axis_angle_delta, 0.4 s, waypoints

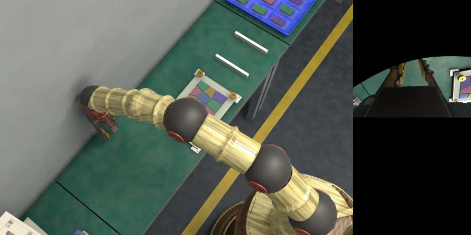R 755 -90 62, -1 0 -100, -41 -91 1, 37. Base. Camera 261 308 1520, 18 -34 -92, -92 -40 -3

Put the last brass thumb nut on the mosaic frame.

position: 1.6 1.4 -0.5; rotation: 0.02 -0.03 1.00 10.3
base: 0.0 0.0 0.0
